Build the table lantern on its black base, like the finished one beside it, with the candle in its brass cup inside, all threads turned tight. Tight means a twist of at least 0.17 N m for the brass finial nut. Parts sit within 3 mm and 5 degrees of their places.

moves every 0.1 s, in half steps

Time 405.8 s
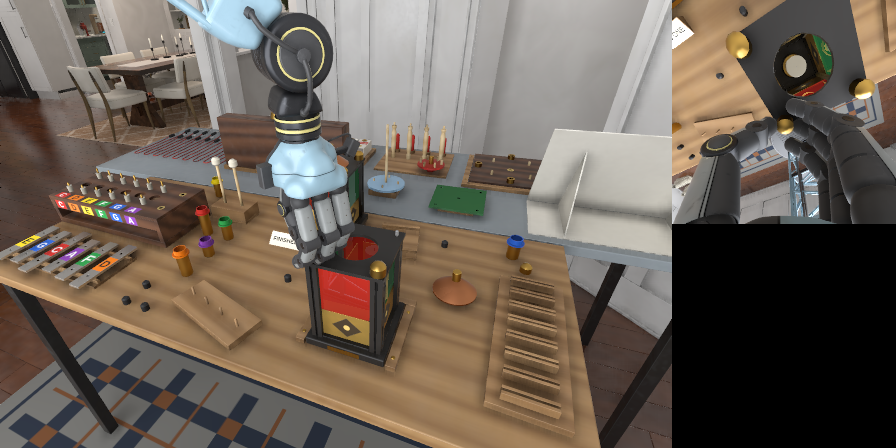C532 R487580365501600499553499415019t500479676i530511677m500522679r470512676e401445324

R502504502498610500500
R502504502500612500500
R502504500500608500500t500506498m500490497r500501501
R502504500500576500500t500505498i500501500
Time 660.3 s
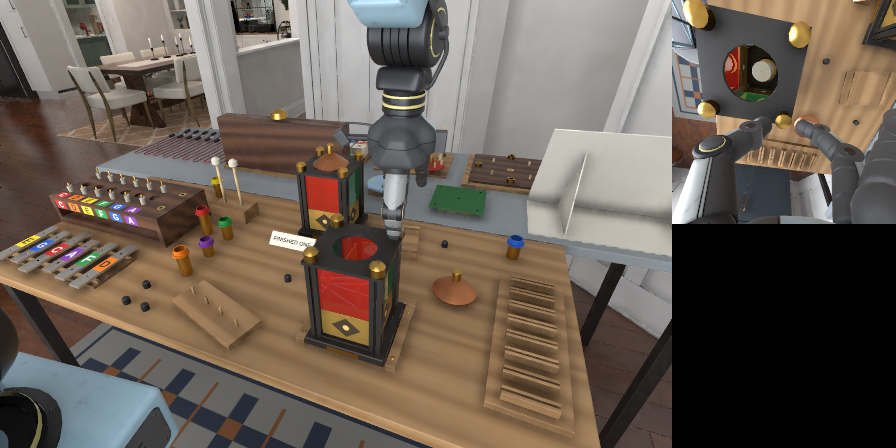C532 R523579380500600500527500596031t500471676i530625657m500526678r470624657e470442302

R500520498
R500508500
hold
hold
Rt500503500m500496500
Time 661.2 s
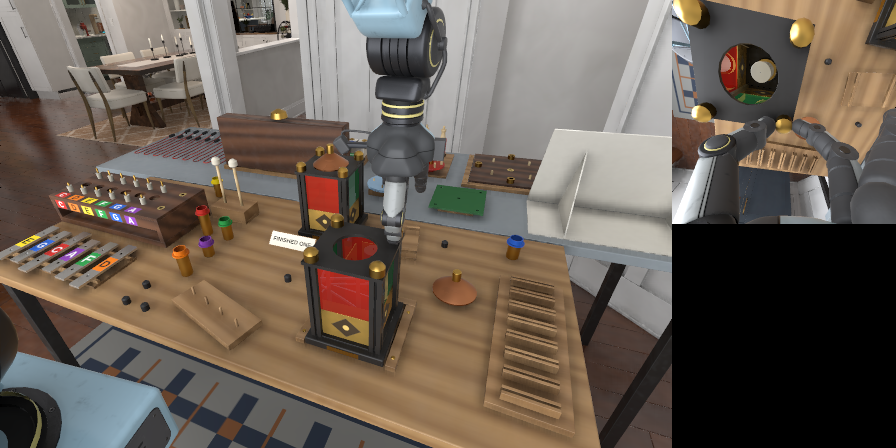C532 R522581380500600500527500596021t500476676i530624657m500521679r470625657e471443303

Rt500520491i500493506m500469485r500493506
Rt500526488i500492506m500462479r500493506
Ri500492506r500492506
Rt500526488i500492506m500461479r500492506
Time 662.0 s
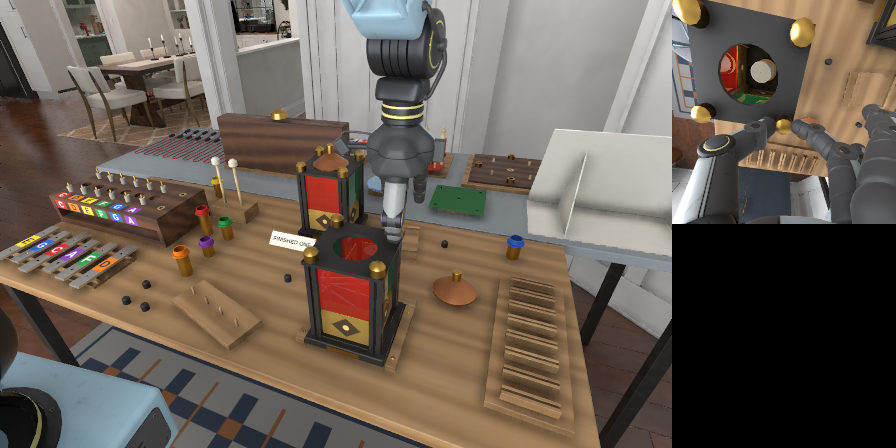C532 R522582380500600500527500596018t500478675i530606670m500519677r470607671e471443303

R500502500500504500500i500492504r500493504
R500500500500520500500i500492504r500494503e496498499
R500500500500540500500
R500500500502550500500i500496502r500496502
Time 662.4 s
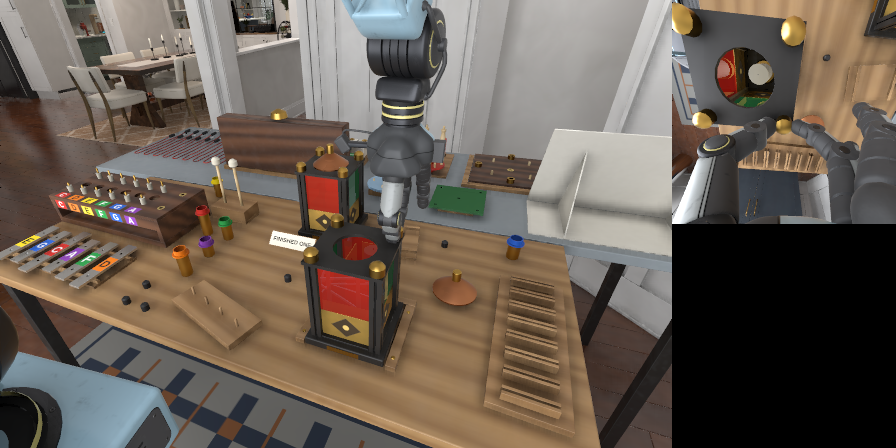C532 R522582380499600500539500592018t500478675i530597675m500519677r470599674e471443303

R500500500502550500500
R502500500500534500500r500497501
R502500500
Rr500498501
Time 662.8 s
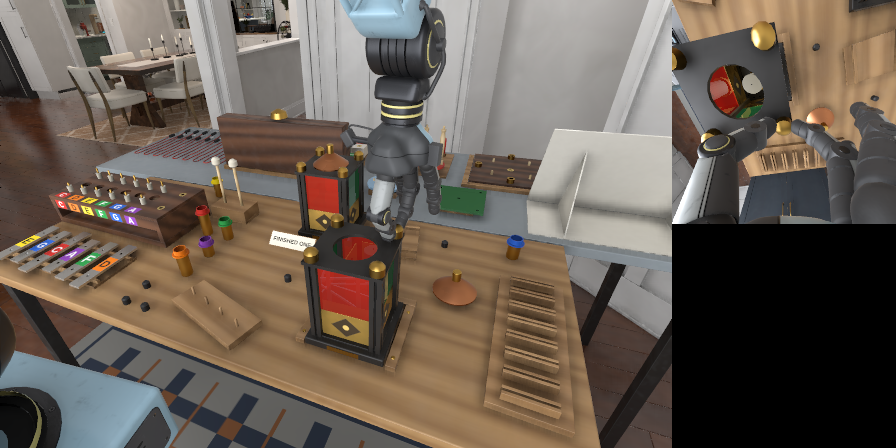C532 R522581380499600500559501581017t500478675i530595676m500519677r470596676e469442305

hold
hold
R504500497500510498500
R504500497500518498500
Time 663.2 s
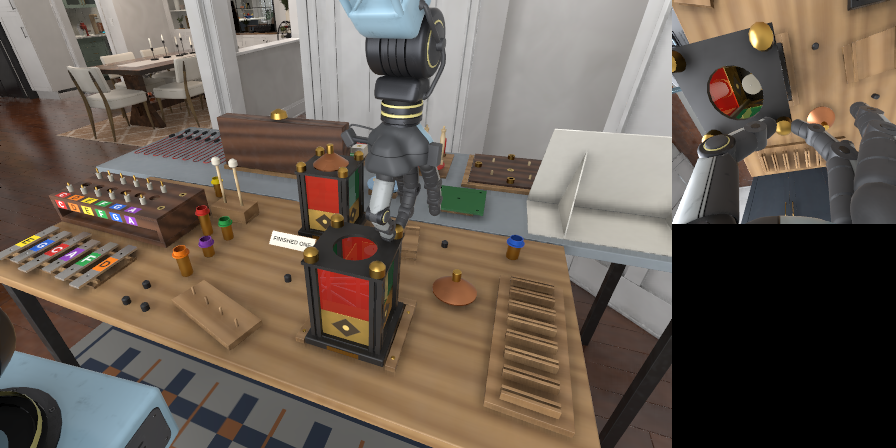C532 R522581380499600500561501579017t500478675i530595676m500519677r470595677e469442305

R504500497502522498500
R504500497502522500500
R503500495500516500500
R505502495
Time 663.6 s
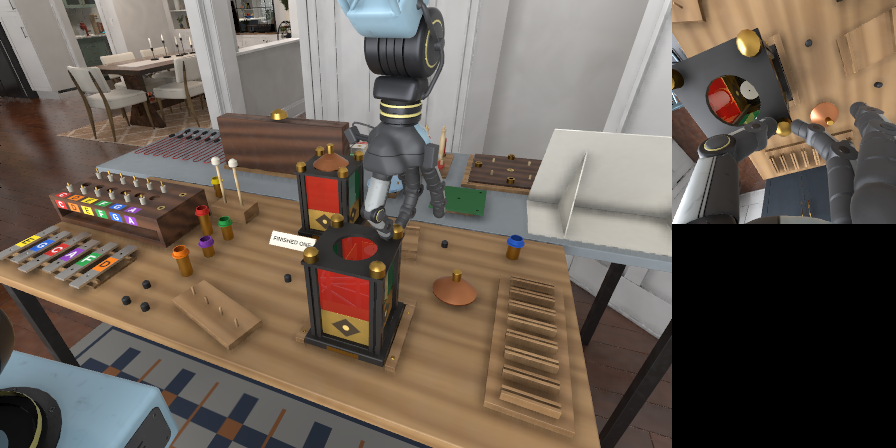C532 R522581381499600500571501570016t500479675i530595676m500519677r470595677e468442306

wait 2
R500502498500500500500
hold
R502502498
hold
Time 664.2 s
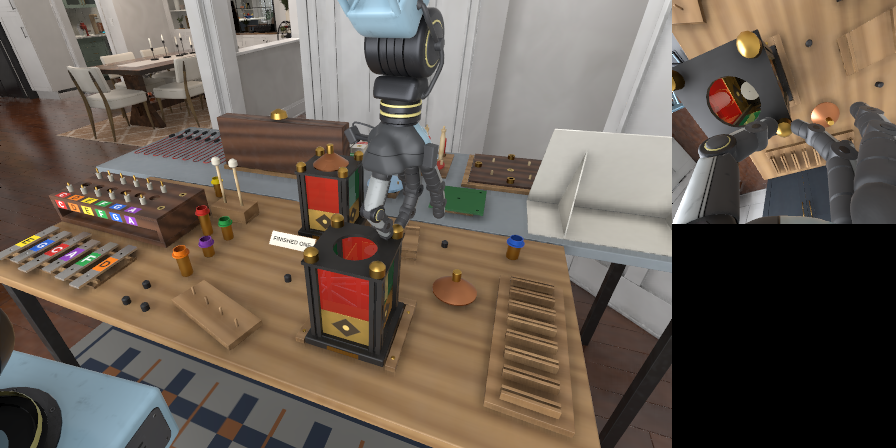C532 R521581381499600500571501570015t500480674i530595676m500519677r470595677e468442307

R500502500
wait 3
Rt500516494m500472487
Rt500505498m500491497
Rt500499500m500500501
Rm500501500
Rt500499500
Rm500500499
Rt500497500m500502499
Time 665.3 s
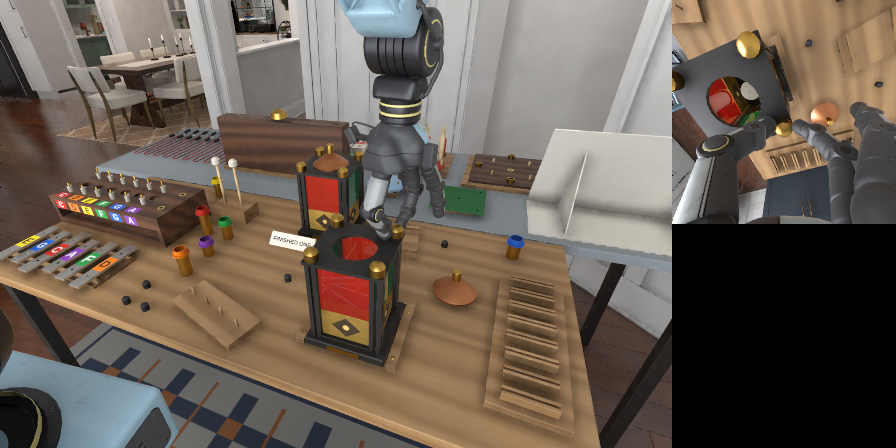C532 R521581381499600500571501570021t500477675i530595676m500521678r470595677e468442307

Rt500494500i500511494m500506499r500511494
Rt500492501i500519489m500506500r500517491
Rt500495501i500520488r500520487
Rt500498501i500518488m500501501r500516489
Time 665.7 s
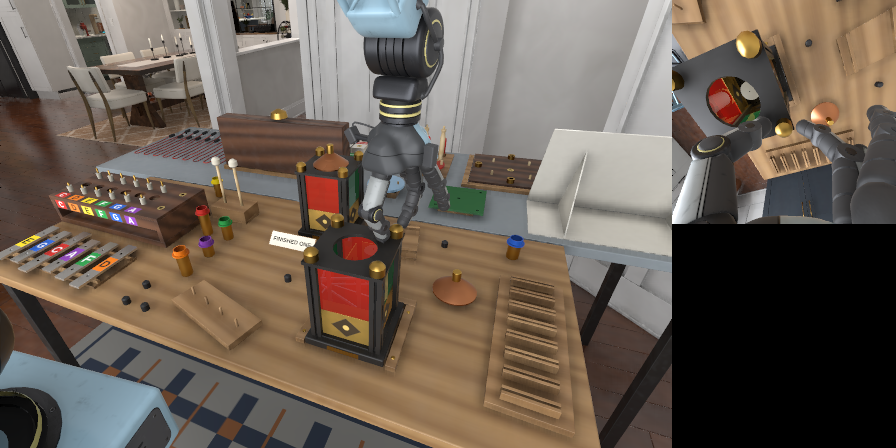C532 R521581381499600500571501570032t500471675i530611667m500527678r470610668e468442307

Rr500513490
R500502498i500507494r500509493
R503500495i500503497
R507500495r500502498
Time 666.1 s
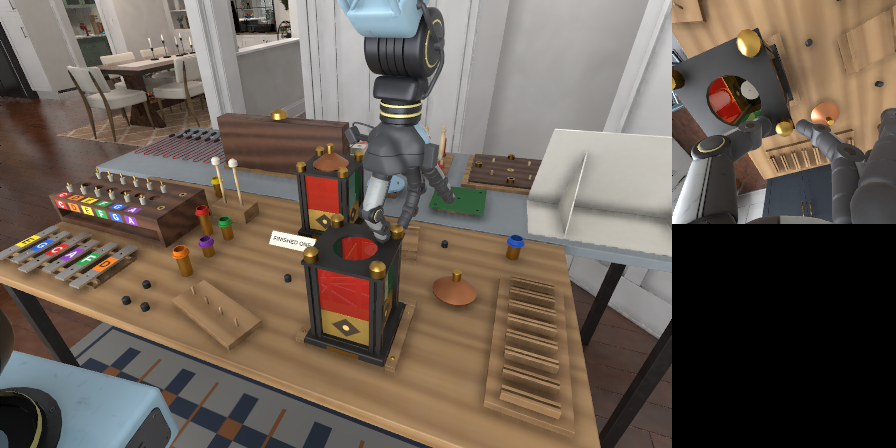C532 R522581380499600500571501570033t500470676i530623658m500527678r470624657e468442307

R507498495
R504492497i500501499
R500466500r500503497
R509440505502500498500
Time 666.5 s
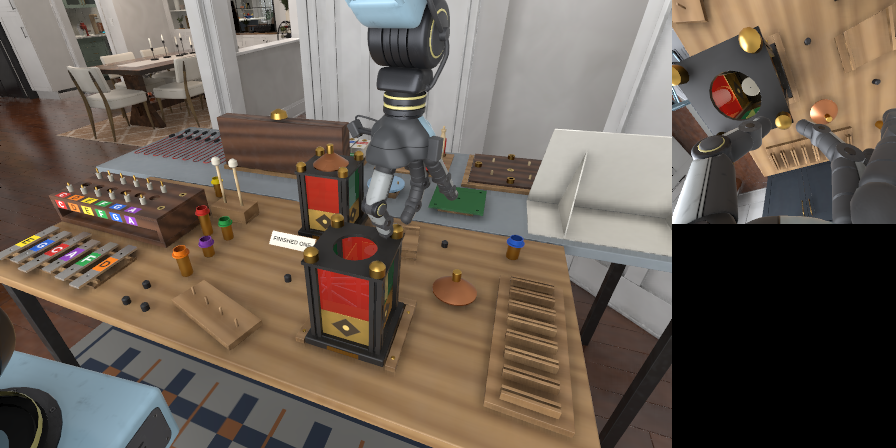C532 R523577380499600500571500570033t500470676i530624657m500527678r470622660e467441306

R545424516
R583430529502500498500
R619458540502500498500
R628492545502500498500e584548524
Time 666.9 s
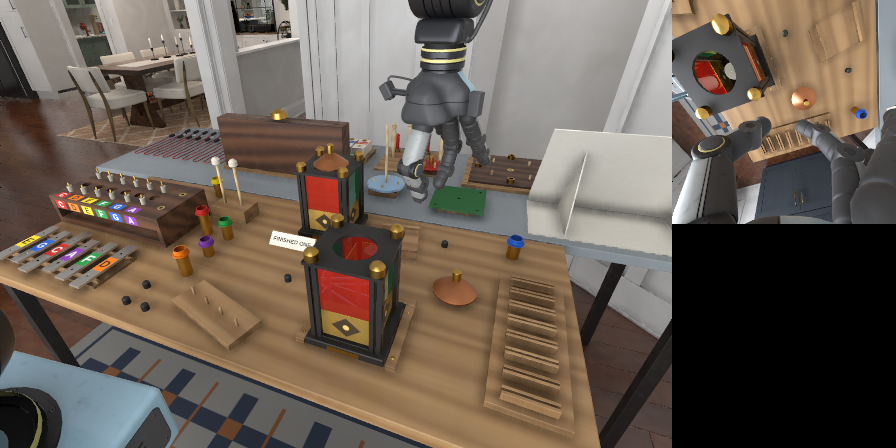C532 R537565385501600501571498570033t500470676i530624657m500527678r470622659e469442306

R619540542504500497500
R600584534
R561622520
R526638510
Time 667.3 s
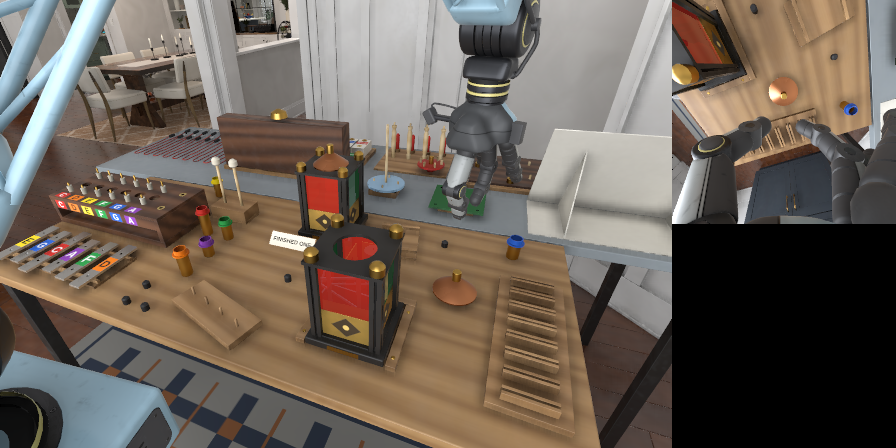C532 R557581392501600503571497570033t500471676i530625657m500527678r470622659e487455313

R504642501e550546527
R500630500e544544524
R500606500e533536520
R498576500e520526515
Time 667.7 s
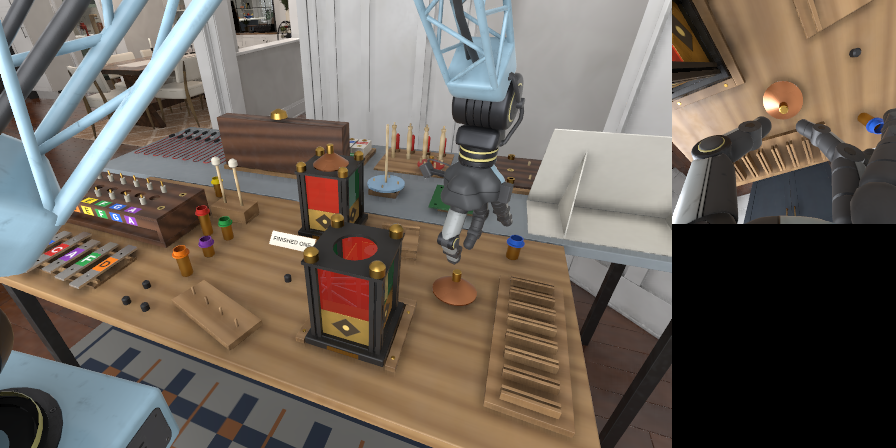C532 R557605392502600503571497570033t500471676i530625657m500527678r470622659e497465318

R498538500e509510507
hold
hold
hold
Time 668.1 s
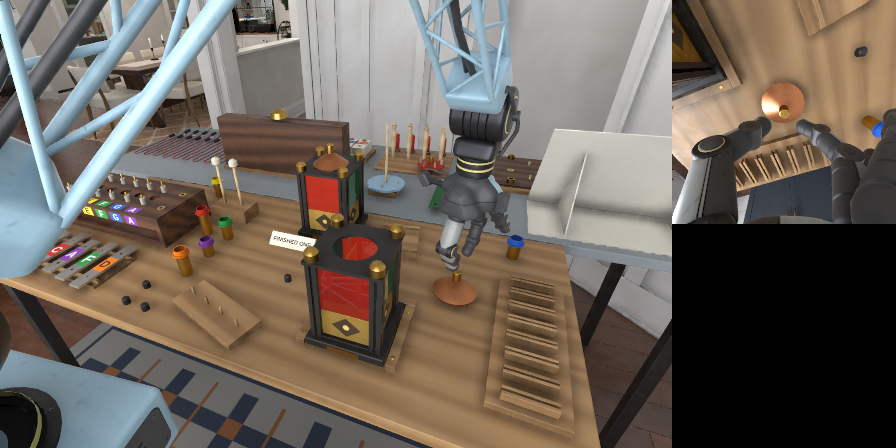C532 R557607392502600503571496570033t500471676i530625657m500527678r470622659e499466320

R500506500
R500526502
R501548504
R501560504
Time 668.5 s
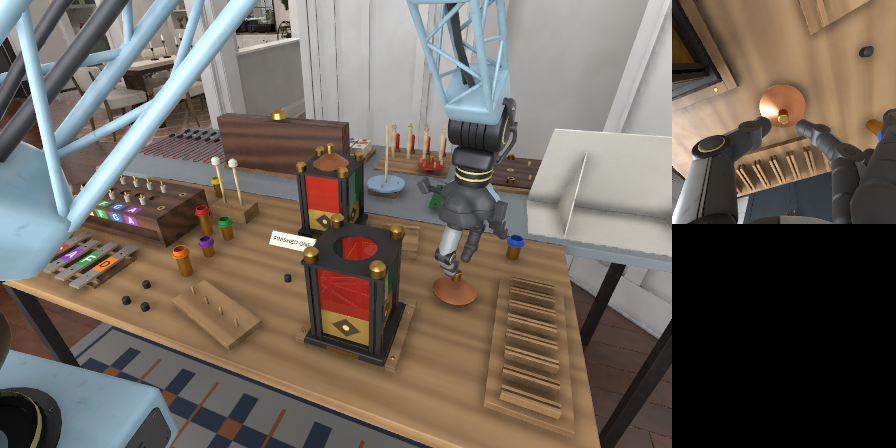C532 R557613392502600503571497570033t500471676i530625657m500527678r470622659e500468321

R500556500
R500534498
hold
hold
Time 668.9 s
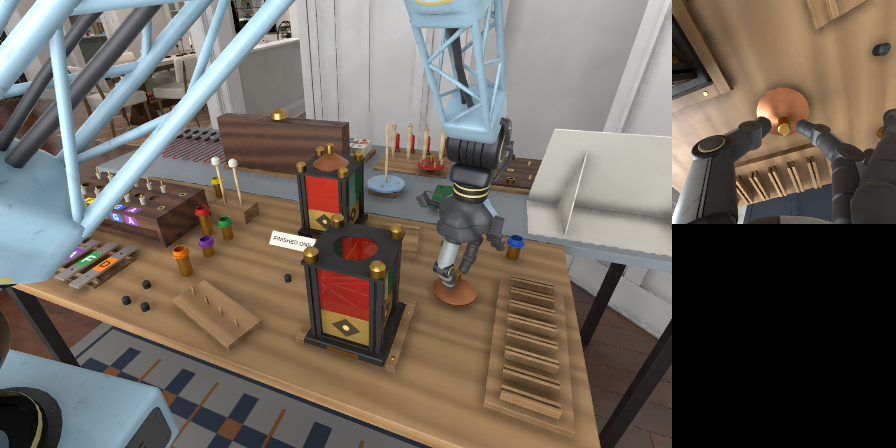C532 R557619392502600503571496570033t500471676i530625657m500527678r470622659e503472323

hold
hold
Rt500502500m500498500r500503497
R500502500t500505500m500494500
Rt500508500m500491500
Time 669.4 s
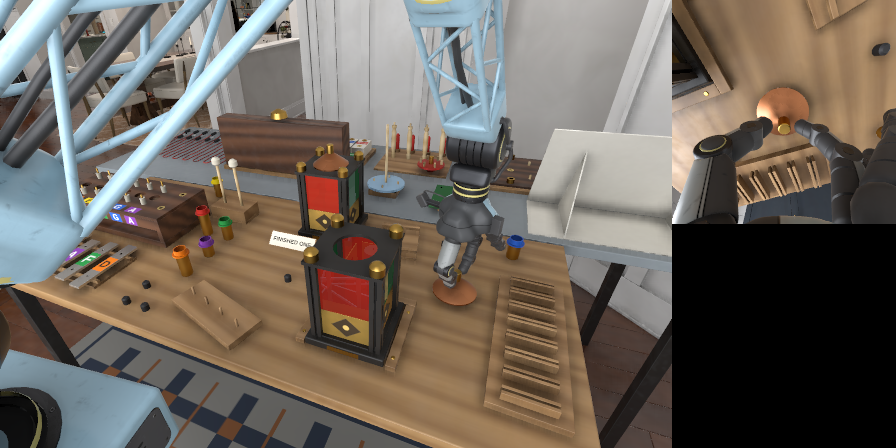C532 R557619392502600503571496570029t500472676i530625657m500525678r470622660e502472323

Rt500510500m500489500r500503497
Rt500507500m500494500
Rt500505500m500499500
Rt500505498i500499501m500491496r500503497
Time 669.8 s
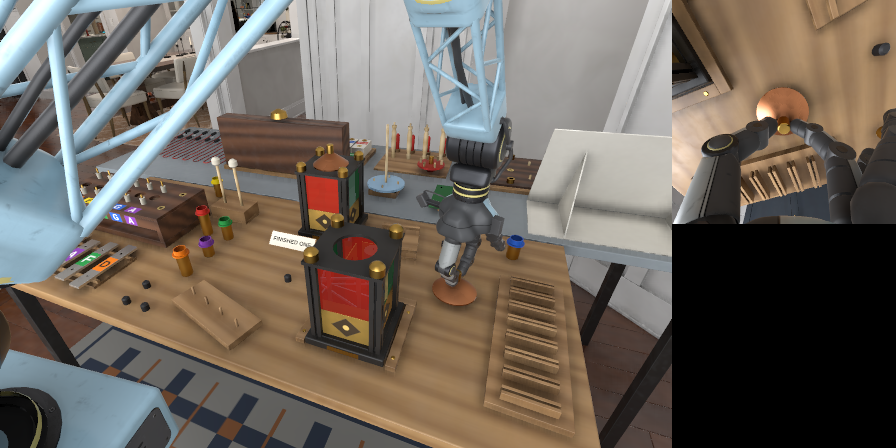C532 R557619392502600503571496570015t500480676i530625657m500518679r470621660e502472323

Rt500515493i500495505m500474488r500500499
Rt500524488i500493506m500461478r500496503
Rt500525487i500493506m500460476r500494505
Rt500526487i500492506m500459476r500495504
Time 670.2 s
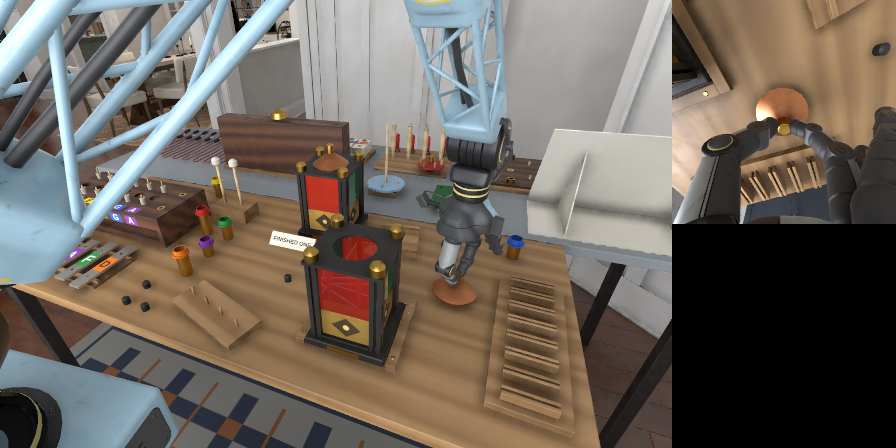C532 R557619392502600503571496570010t500482675i530618663m500516678r470613667e503472323

Ri500492506m500458475r500496503
Rt500526487i500492506
Ri500492505r500497502
Ri500492505
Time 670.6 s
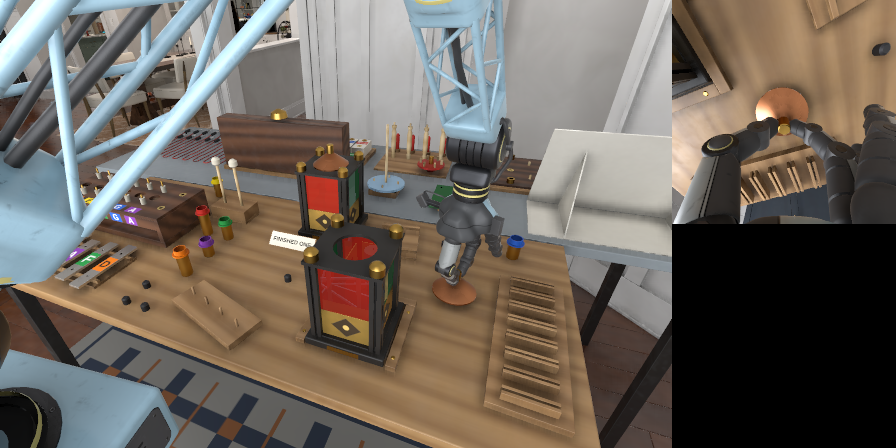C532 R557619392502600503571496570010t500482675i530607670m500516678r470609670e503472323

hold
R500484500i500494503r500499501
R500454500
R500416500i500496502e468456472
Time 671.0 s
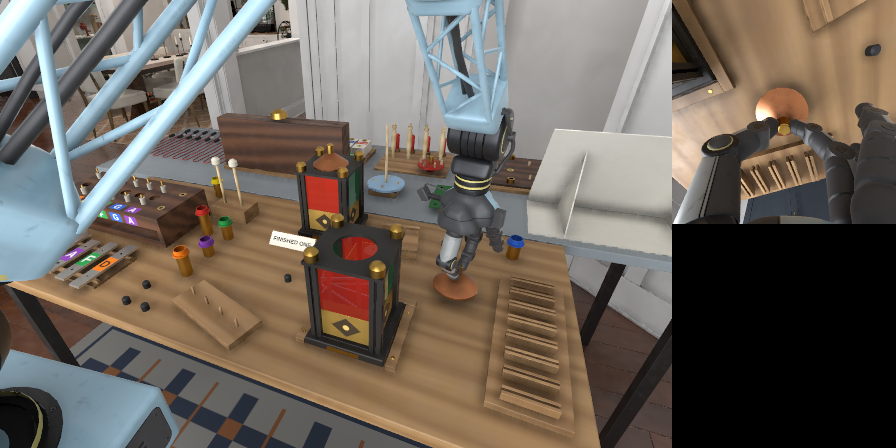C532 R557613392502600503571496570010t500482675i530600674m500516678r470607671e501470322

R498384500i500496502e458446463
R500362500e450440461
R500354500500500500500e444442463
R495354497i500498501e443444466
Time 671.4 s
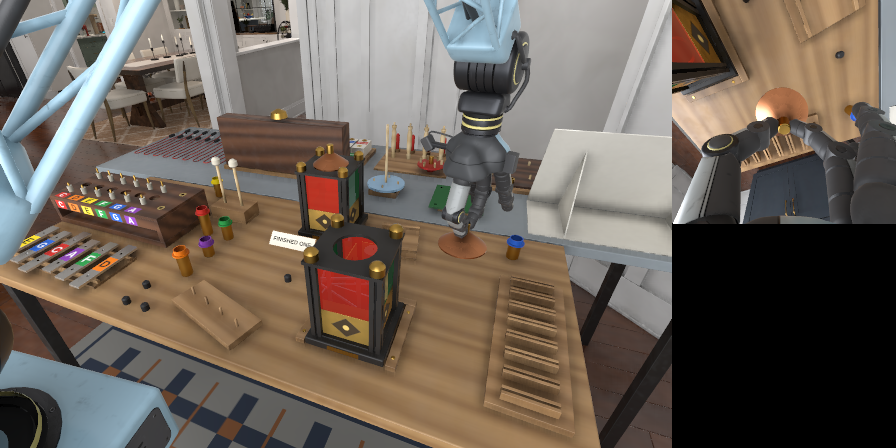C532 R557586392503600503571495570010t500482675i530597676m500516678r470606672e492459315

R483358494e439444466
R457372484e426440464
R421396469e407434459
R389428457e391432455
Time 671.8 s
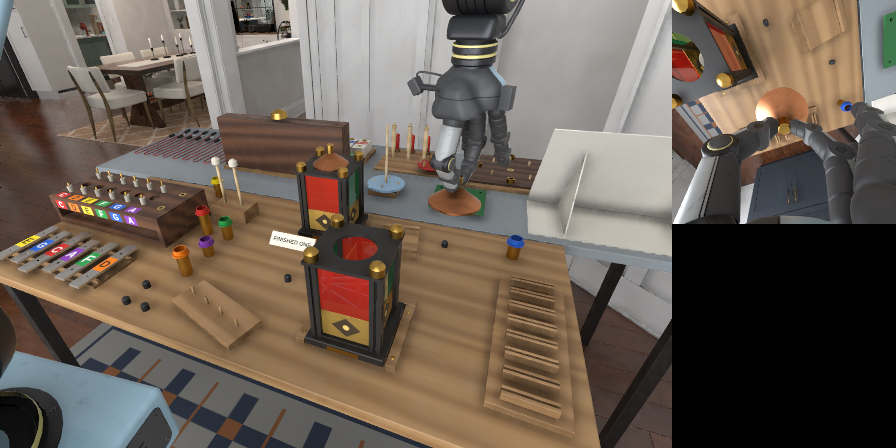C532 R546562388503600504571495570010t500482675i530596676m500516678r470606672e477447308

R370454450e383434456
R363478449
R363496447
R367516448
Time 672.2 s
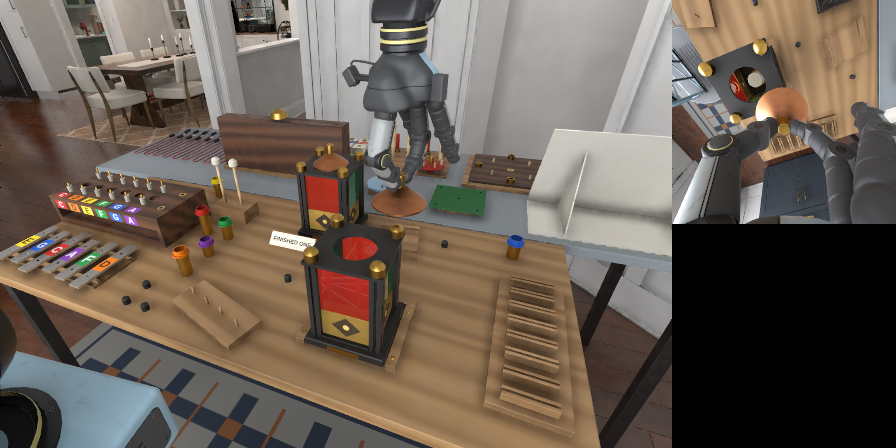C532 R520558378504600504571495570010t500482675i530596676m500516678r470606672e453435300

R380536452
R414550466
R455558482
R487548496
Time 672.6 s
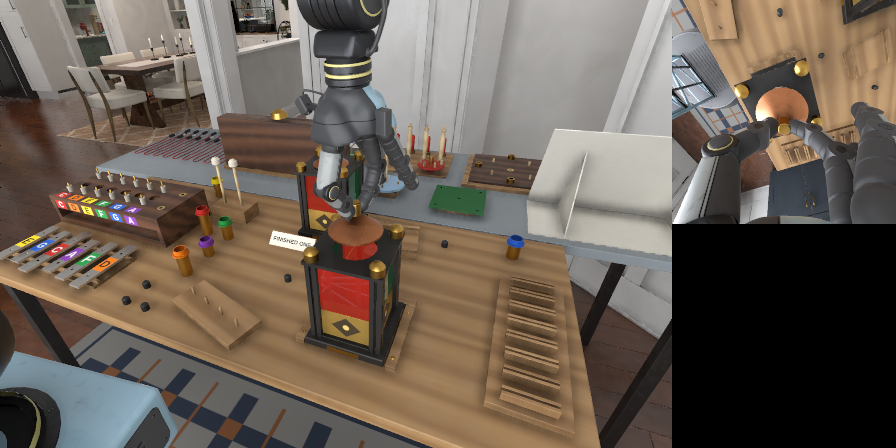C532 R505567372503600503571495570010t500482675i530596676m500516678r470606672e441432297

R500528500
R500506500
hold
hold
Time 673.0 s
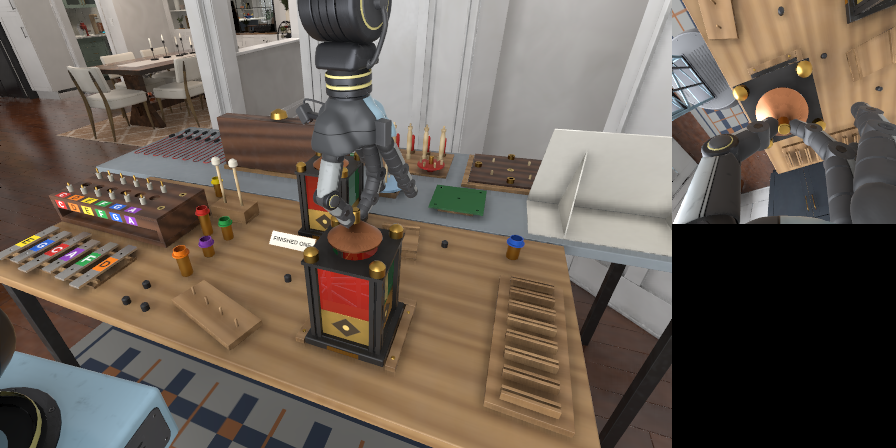C532 R505569372503600503571496570010t500482675i530596676m500516678r470606672e443432298

hold
hold
R500504500
R500508502504500499500
R500512502
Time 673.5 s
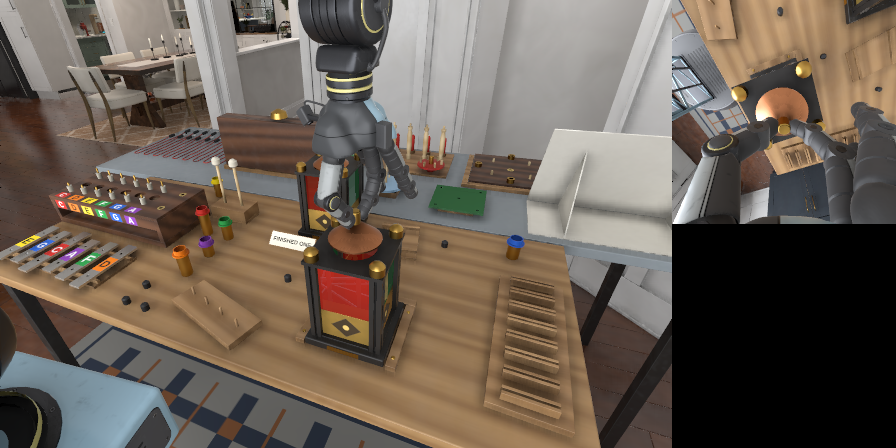C532 R505570372503600505571495570010t500482675i530596676m500516678r470606672e443432298

R500512500
R500514500
R500514500
R500514500
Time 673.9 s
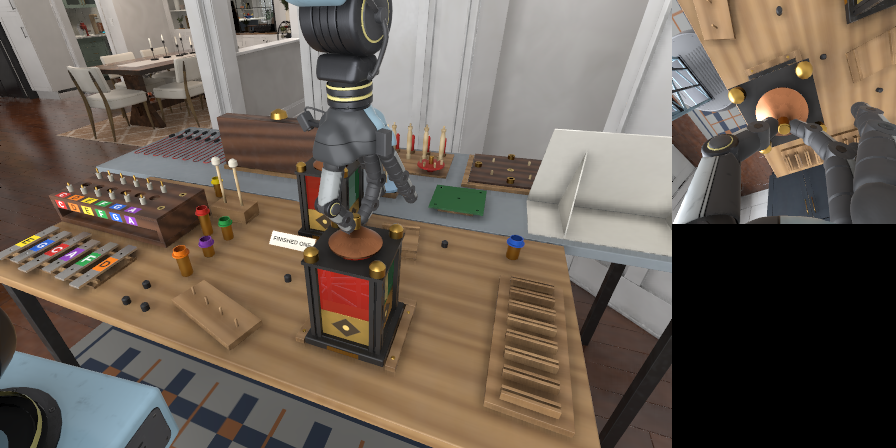C532 R505572372503600505571495570010t500482675i530596676m500516678r470606672e445433298

R500514500
R500512500
hold
hold
Rt500522489i500499500m500463480
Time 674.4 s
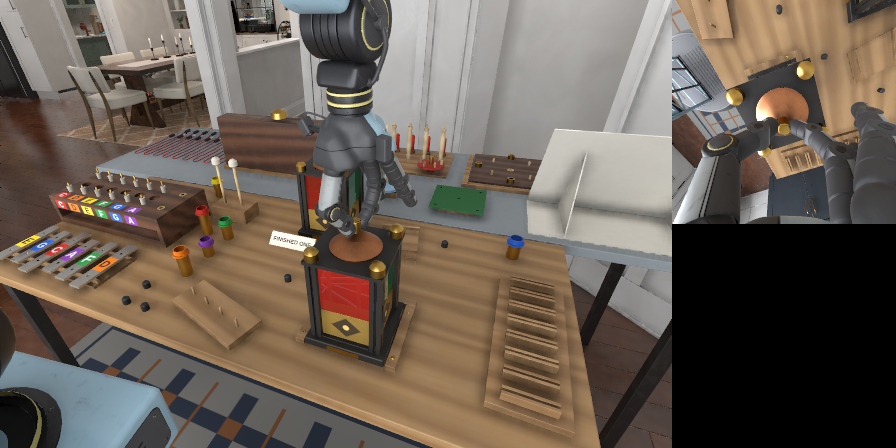C532 R505574372503600505571495570010t500482675i530596676m500516678r470606672e446433299

Rt500510496m500483493r500501500
R500500500t500499500i500501500m500499500
R500494500i500501500m500501500
R500468500r500500501
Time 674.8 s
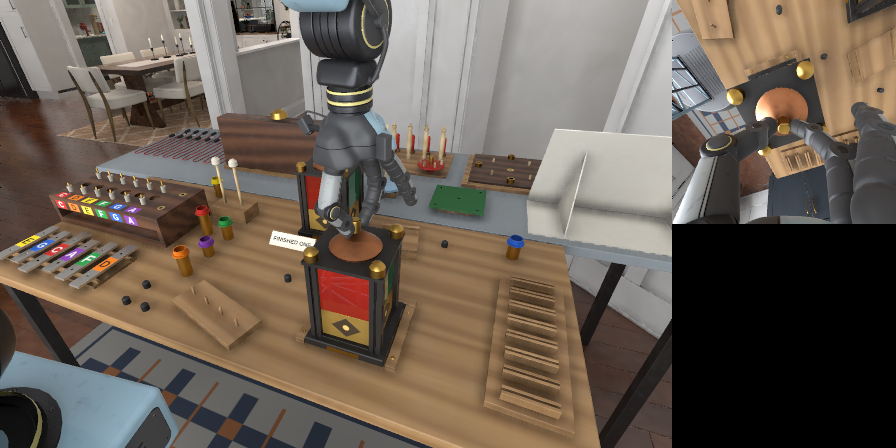C532 R505573372503600505571495570015t500480675i530596676m500518678r470606671e446433299

R500436500t500500499m500500499r500500501
R500404498t500498499m500501499r500499501
R498388500t500493500i500512493m500507500r500508494
R500392500t500490501i500520488m500510501r500511493
